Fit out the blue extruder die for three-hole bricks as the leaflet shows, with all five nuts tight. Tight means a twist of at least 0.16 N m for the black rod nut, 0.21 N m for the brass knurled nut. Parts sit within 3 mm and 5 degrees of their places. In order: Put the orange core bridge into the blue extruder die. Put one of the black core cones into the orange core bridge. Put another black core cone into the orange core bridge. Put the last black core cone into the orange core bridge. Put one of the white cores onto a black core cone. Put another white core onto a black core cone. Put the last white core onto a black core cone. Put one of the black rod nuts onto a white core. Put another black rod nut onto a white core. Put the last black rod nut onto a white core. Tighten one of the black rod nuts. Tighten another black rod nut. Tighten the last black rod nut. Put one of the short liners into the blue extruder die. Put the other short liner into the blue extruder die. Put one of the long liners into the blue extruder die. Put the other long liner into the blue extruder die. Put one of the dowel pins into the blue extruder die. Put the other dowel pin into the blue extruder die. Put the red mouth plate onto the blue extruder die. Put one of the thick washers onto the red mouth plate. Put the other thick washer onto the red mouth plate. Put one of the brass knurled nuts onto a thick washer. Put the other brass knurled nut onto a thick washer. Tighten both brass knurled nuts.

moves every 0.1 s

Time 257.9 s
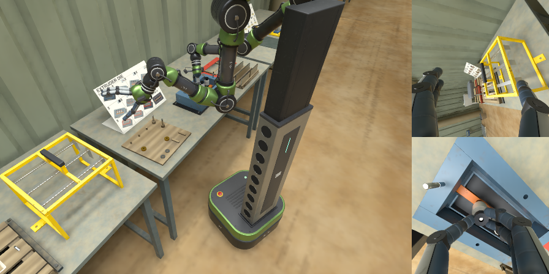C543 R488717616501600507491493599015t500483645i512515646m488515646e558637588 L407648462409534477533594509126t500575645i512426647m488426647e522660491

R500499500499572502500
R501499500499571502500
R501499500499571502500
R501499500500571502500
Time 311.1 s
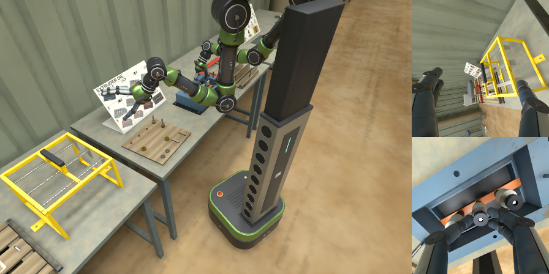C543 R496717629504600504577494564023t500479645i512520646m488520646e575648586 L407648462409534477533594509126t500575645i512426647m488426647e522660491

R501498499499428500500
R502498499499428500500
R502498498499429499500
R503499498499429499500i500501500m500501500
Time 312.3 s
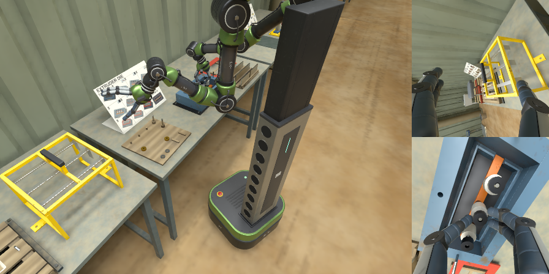C543 R496717629494600500400494505025t500478645i512521646m488521646e554633589 L407649462409534477533594509126t500575645i512426647m488426647e522660491

R502499501501429500500
R502500501501429500500
R502500501502428500500
R501499500502428500500
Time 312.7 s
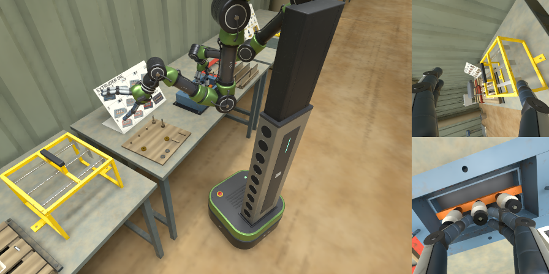C543 R496717630496600495436493423025t500478645i512521646m488521646e563643582 L407648462409534477533594509126t500575645i512426647m488426647e522660491

R501499500502428500500
R500499500501429501500
R500499500501429501500
R500499500501430501500
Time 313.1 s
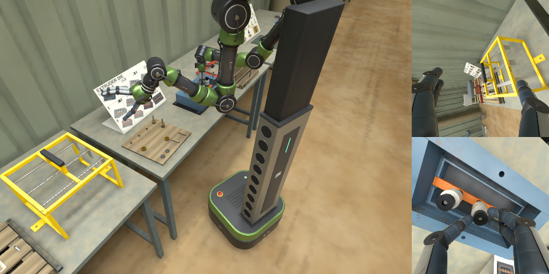C543 R496717629502600494514494401025t500478645i512521646m488521646e574650577 L407648462409534477533594509126t500575645i512426647m488426647e522660491

R500499500501437502500
R500499501501447502500
R500499501500466502500
hold
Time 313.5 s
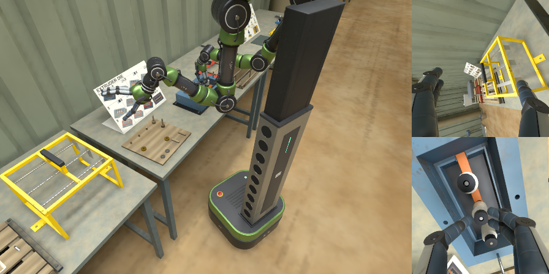C543 R496717630504600497570494429025t500478645i512521646m488521646e580653576 L407648462409534477533594509126t500575645i512426647m488426647e522660491

R501499500500494501500
hold
hold
hold
R501499500500501500500t500505500i500495500m500496500
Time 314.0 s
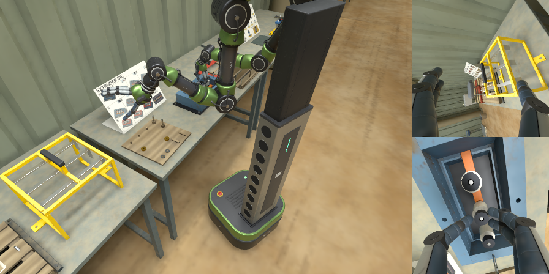C543 R495717630504600497574495433025t500478645i512521646m488521646e581653576 L407648462409534477533594509126t500575645i512426647m488426647e522660491

R501499500500503500500
R501499500500504500500t500505500
R502499500500507500500t500500499i500501500m500496501
R502499500500518500500t500503499i500497499m500499500
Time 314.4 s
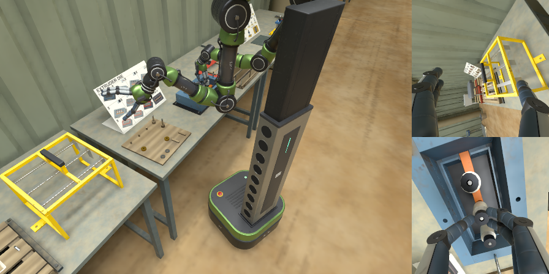C543 R495717630504600497571495430019t500482646i512518647m488518647e580653576 L407648462409534477533594509126t500575645i512426647m488426647e522660491

R502500500500532500500t500508497i500494498m500496498
R502500500500548500500t500513496i500490497m500493497
R503500500500560500500t500512496i500492497m500492497
R503499499500567500500t500512495i500492497m500492497
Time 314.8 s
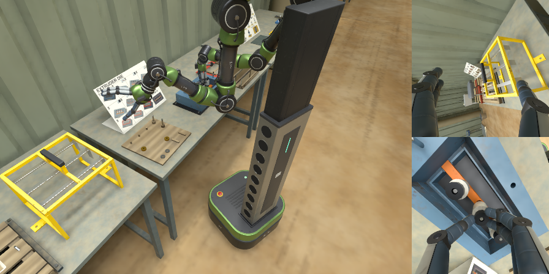C543 R496717630502600494540494409016t500483645i512516646m488516646e576651576 L407648462409534477533594509126t500575645i512426647m488426647e522660491

R502499499501570500500
R502499499501571500500
R502499499501571499500
R502499498500571499500
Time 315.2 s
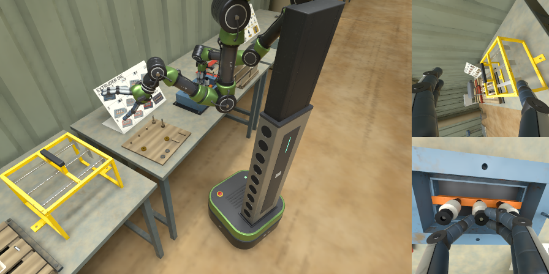C543 R496717630496600495453494412015t500483645i512516646m488515646e566645580 L407648462409534477533594509126t500575645i512426647m488426647e522660491

R502499498500571499500
R502499498499571499500
R501499498499571499500
R501498498499571499500
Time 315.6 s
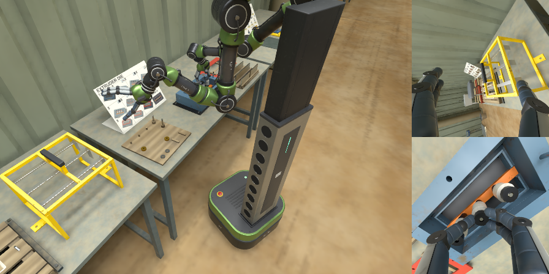C543 R496718630494600499403494475015t500483645i512515646m488515645e556635587 L407648462409534477533594509126t500575645i512426647m488426647e522660491

R501498497499571500500
R501499497499571500500
R501499497498571500500
R501499497498571501500
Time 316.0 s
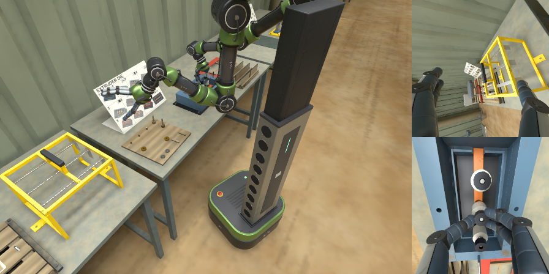C543 R496718629495600505416494554015t500483644i512516646m488516646e553629594 L407648462409534477533594509126t500575645i512426647m488426647e522660491

R501499498498571501500
R501499498498571501500
R500499499499571501500
R500499499499571501500
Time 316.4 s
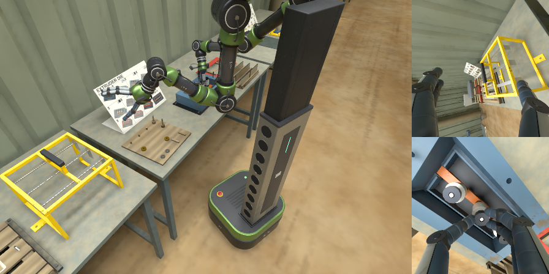C543 R496718629499600506483494598015t500484644i512516646m488516646e561636594 L407648462409534477533594509126t500575645i512426647m488426647e522660491

R500499499499571501500
R501499500499571501500
R501499500499571501500
R501499500500570501500
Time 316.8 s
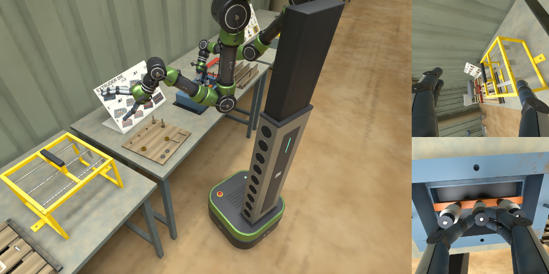C543 R496718629504600505561494579015t500484644i512516646m488516646e571645589 L407648462409534477533594509126t500575645i512426647m488426647e522660491

R501499501500570501500
R501499501500570501500
R501499501500569502500
R501499501501563502500
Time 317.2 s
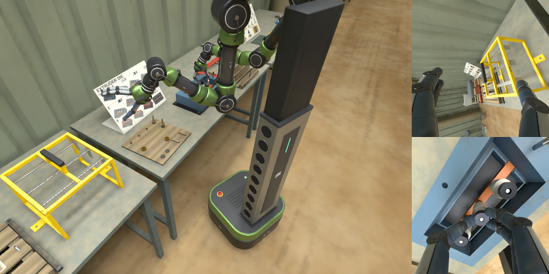C543 R495718629506600500599494510015t500484644i512516646m488516646e579651581 L407649462409534477533594509126t500575645i512426647m488426647e522660491

R501499501501552501500
R501499500501534501500
R501499500
hold
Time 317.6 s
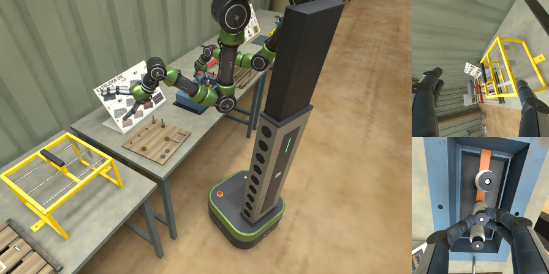C543 R495718629505600498593495464015t500484644i512516646m488516646e581653577 L407648462409534477533594509126t500575645i512426647m488426647e522660491

hold
hold
hold
R502499500500499500500t500505499i500496499m500496499
R502499500500496500500t500499500i500499500m500499500
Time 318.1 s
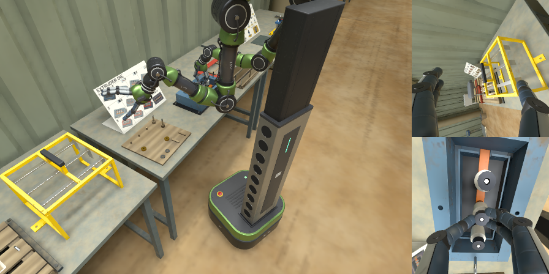C543 R495718630505600498593495463016t500483645i512516646m488516646e582653577 L407648462409534477533594509126t500575645i512426647m488426647e522660491

R502499499500485500500t500499500i500501500m500501500
R502499499500471500500t500498500i500502500m500503500
R502499499500454500500i500502500
R501500499500441500500
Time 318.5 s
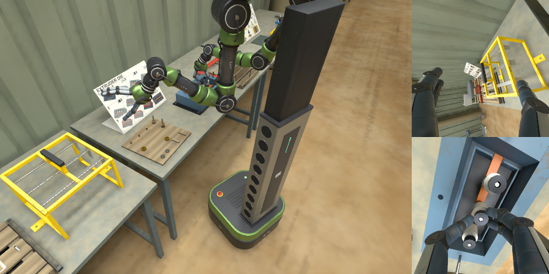C543 R496717629506600500600494499021t500480645i512518646m488519646e581652579 L407648462409534477533594509126t500575645i512426647m488426647e522660491

R501500499500433500500t500501499
R501499499500429501500
R501498499499428501500
R502498499499428501500m500499500
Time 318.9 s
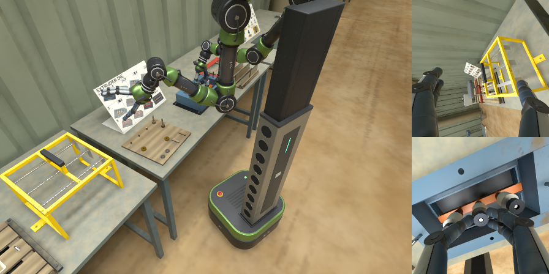C543 R496718629504600505569493572022t500480645i512519646m488519646e575648586 L407648462409534477533594509126t500575645i512426647m488426647e522660491

R502498499499429500500
R502499499499429500500
R502498499499429499500
R502498499499429499500
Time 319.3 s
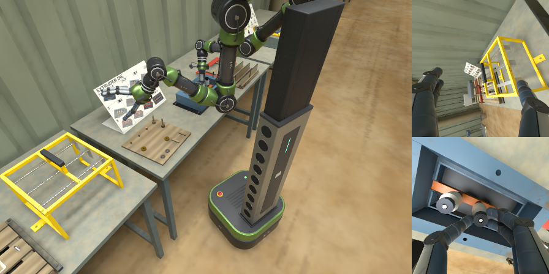C543 R496718629499600506494494600021t500480644i512519646m488518646e564639593 L407648462409534477533594509126t500575645i512426647m488426647e522660491

R503498499499429499500
R503498500499429499500t500502500
R503498500500429499500
R503498500500429499500
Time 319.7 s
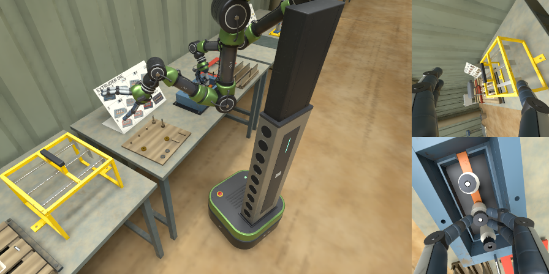C543 R496718629495600503422494563021t500480645i512519646m488518646e554630595 L407648462409534477533594509126t500575645i512426647m488426647e522660491

R502498500500428499500t500503499
R501499500501428500500
R501499501501428500500
R502499501501429500500
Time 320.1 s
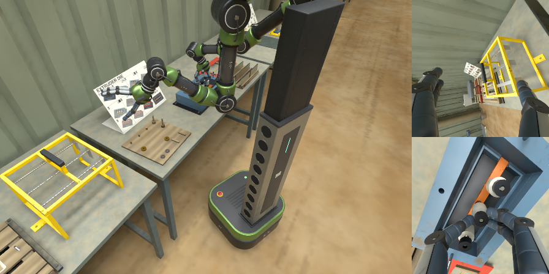C543 R496718629494600498401494485020t500481644i512519646m488518646e554633589 L407648462409534477533594509126t500575645i512426647m488426647e522660491

R501499501501429499500
R501499500501428500500
R500499500501428500500
R500499500501428501500
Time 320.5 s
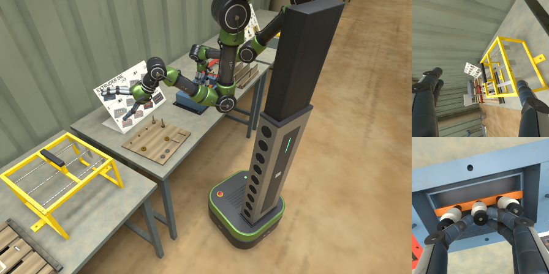C543 R496718630497600494445494417021t500481644i512519646m488518646e563642582 L407648462409534477533594509126t500575645i512426647m488426647e522660491

R500499500502429501500
R501499500501429501500
R500499499501429501500
R500499499501430501500
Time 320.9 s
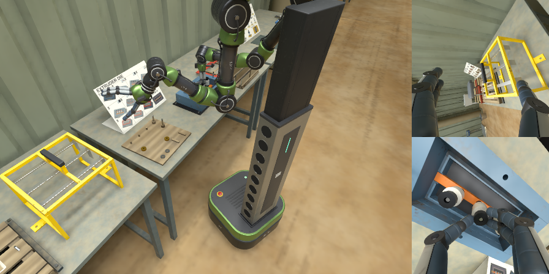C543 R496717630503600494524493403021t500481644i512519646m488518646e574650577 L407648462409534477533594509126t500575645i512426647m488426647e522660491

R500500499501437502500
R500499500501447503500
R500499500500465502500
hold
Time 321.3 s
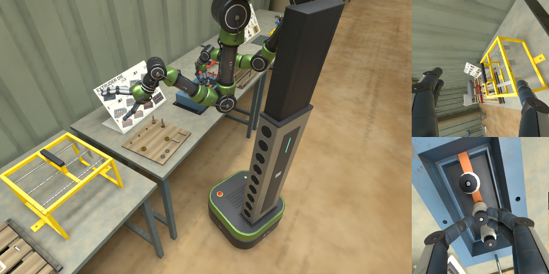C543 R496717630504600497572495431020t500481644i512519646m488518646e580653576 L407648462409534477533594509126t500575645i512426647m488426647e522660491

R500499500500494501500
hold
hold
hold
R502499499500502500500t500497501i500501500m500497501
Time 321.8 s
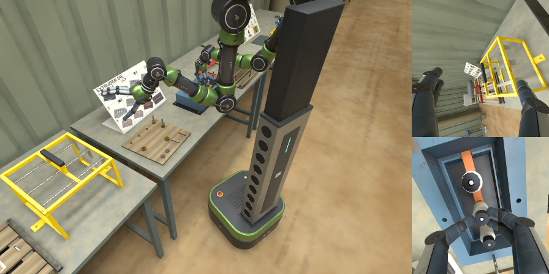C543 R495717630504600497574495433020t500482644i512519646m488518646e581653576 L407648462409534477533594509126t500575645i512426647m488426647e522660491

R502499499500503500500
R502500499500504500500m500496500
R501500500500506500500t500501500i500499500m500499499
R501500500500517500500t500506498i500495499m500495498
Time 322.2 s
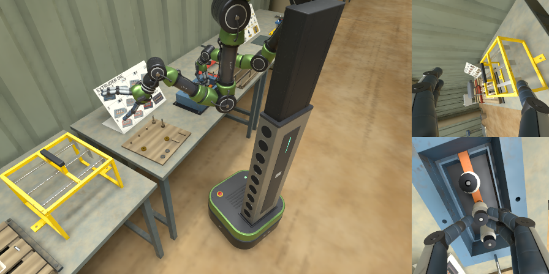C543 R496718630504600496570495429021t500480645i512520646m488516647e581653576 L407648462409534477533594509126t500575645i512426647m488426647e522660491

R501499500500532500500t500511496i500491497m500492497
R502499500500548500500t500507498i500494498m500494498
R503499501500560500500t500505498i500497499m500495498
R503499500501567500500t500506498i500497499m500495498
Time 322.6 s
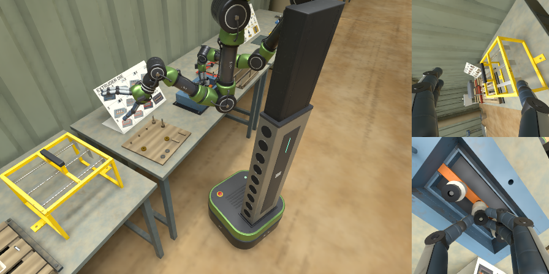C543 R496718630501600494522494403017t500481644i512517646m488515646e576651576 L407648462409534477533594509126t500575645i512426647m488426647e522660491

R503499500501570500500
R502499500501571500500t500508498i500496499m500494498
R502499500501571500500t500509497i500495498
R502499499500571500500t500510496i500494498m500492497
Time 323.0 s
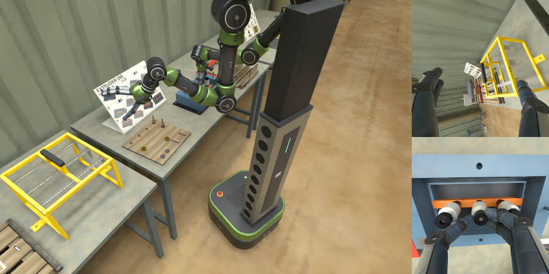C543 R496718630497600495453494412017t500481644i512516645m488515646e566645580 L407648462409534477533594509126t500575645i512426647m488426647e522660491

R503499499500571499500
R503498498499571499500t500511496
R502498498499571499500i500494498
R502498497499570500500
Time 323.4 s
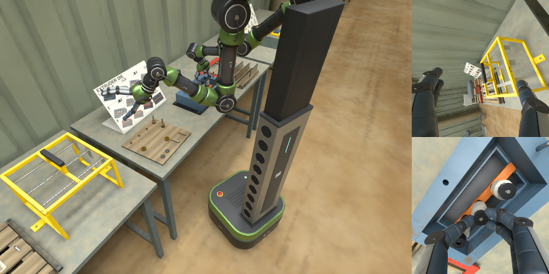C543 R496718630494600500401494485016t500482644i512516645m488515646e556635587 L407648462409534477533594509126t500575645i512426647m488426647e522660491

R501498497499570500500
R501498497499571500500
R500498498499571500500
R500498498499571500500
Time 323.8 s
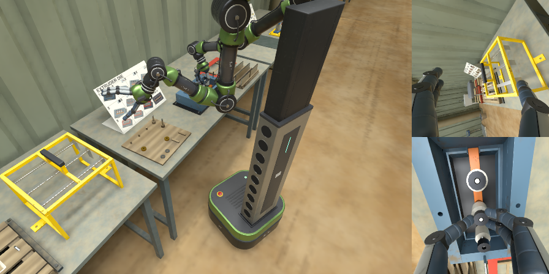C543 R496718629496600504416494554016t500482644i512516645m488515646e553629594 L407648462409534477533594509126t500575645i512426647m488426647e522660491

R500498498499571501500
R500499498499571501500
R500499498499571501500
R500499498499571501500
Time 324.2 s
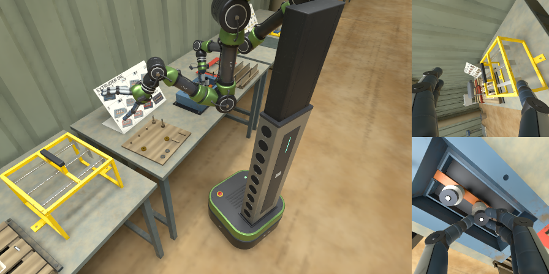C543 R496718629500600507493493600016t500482644i512516645m488515646e560635594 L407648462409534477533594509126t500575645i512426647m488426647e522660491

R500499499499571501500
R500499499499571501500
R500499500499570501500
R501499500500570501500
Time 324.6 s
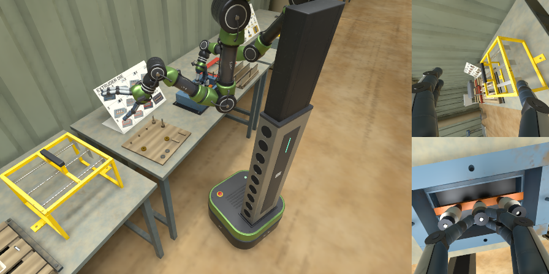C543 R495718629505600504568494573016t500482644i512517645m488515646e571645589 L407648462409534477533594509126t500575645i512426647m488426647e522660491

R501499500500570501500
R501499501500571502500
R501499501501570502500
R501499501501563502500
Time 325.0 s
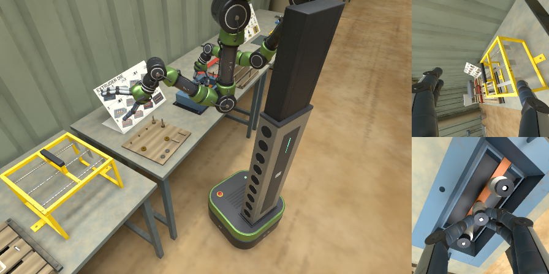C543 R496718629506600500599494510016t500482644i512516645m488515646e579651581 L407648462409534477533594509126t500575645i512426647m488426647e522660491

R501499501501552502500
R501498501501534501500
Rt500506499i500496499m500494498
hold
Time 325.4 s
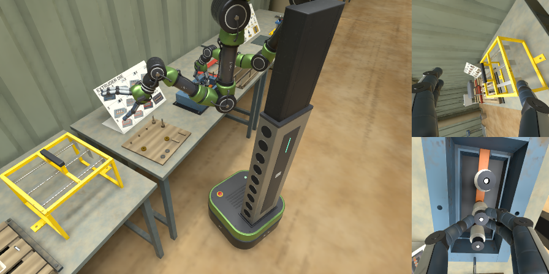C543 R495718629505600498593495463017t500482644i512517646m488515646e582653577 L407648462409534477533594509126t500575645i512426647m488426647e522660491

R501499501m500493498
Rt500508497i500494498m500492497
Rt500509497i500493498m500491497
R501499500500499500500t500505498i500496499m500495498
R502499500500498500500t500499500i500500501m500499500
R502499500500490500500t500498500i500502500m500502500
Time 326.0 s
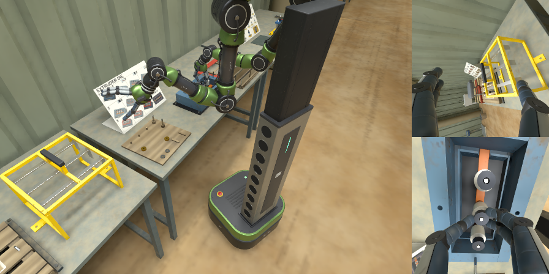C543 R495718629505600499593495463018t500482645i512517646m488516646e581653577 L407648462409534477533594509126t500575645i512426647m488426647e522660491

R502499500500477500500t500498500m500502500
R502500500499461500500
R501500499499445500500
R501500498499435500500
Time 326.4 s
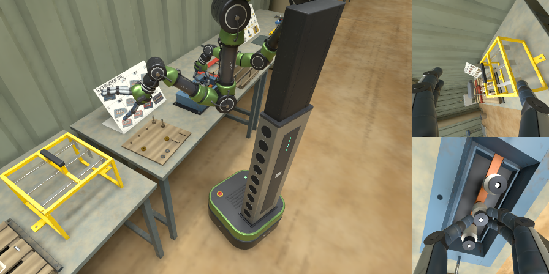C543 R496718629506600500600494500022t500480645i512519646m488518646e580652580 L407648462409534477533594509126t500575645i512426647m488426647e522660491

R501499498500429501500
R501498498499427501500
R501498499499426501500
R501498499499427501500
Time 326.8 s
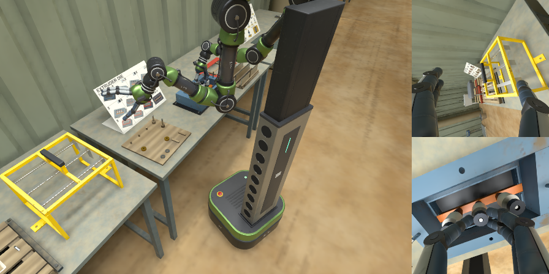C543 R496718629504600505567493574022t500479645i512519646m488518646e573646587 L407648462409534477533594509126t500575645i512426647m488426647e522660491

R502498499499427500500i500501500m500502500
R503498498499427499500t500499500
R503498499499427499500
R503498499499427499500
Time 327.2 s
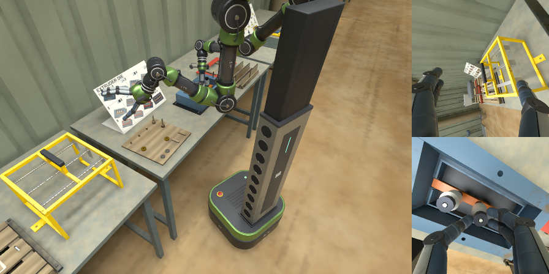C543 R496718629498600506489493599024t500479645i512520646m488520646e562637594 L407648462409534477533594509126t500575645i512426647m488426647e522660491

R503498499500427499500m500501500
R503498499500426499500i500501500
R503498500500426499500t500500501
R503498500500426499500
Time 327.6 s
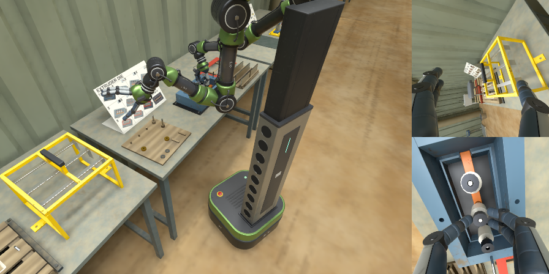C543 R496718629494600503418493557025t500478645i512520646m488521646e553630594 L407648462409534477533594509126t500575645i512426647m488426647e522660491

R503499500501427499500
R503499501502427499500
R502499501502427499500i500500501
R502499501502427499500
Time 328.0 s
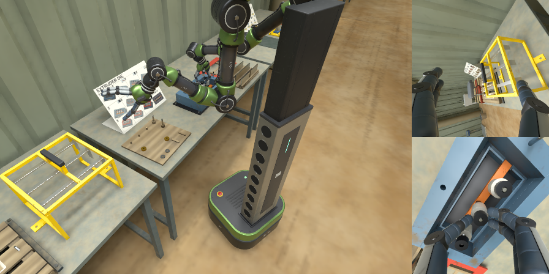C543 R496718629494600498403493476025t500478646i512521646m488521646e556635587 L407648462409534477533594509126t500575645i512426647m488426647e522660491

R501499501502426500500
R501500501501426500500
R501499501501426500500
R501499501502431500500
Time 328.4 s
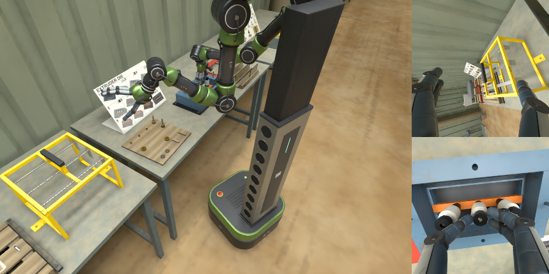C543 R496718630498600494455493411025t500478646i512521647m488521646e566645580 L407648462409534477533594509126t500575645i512426647m488426647e522660491

R501499501502440501500
R501499501502455502500
R501499501501474501500
hold
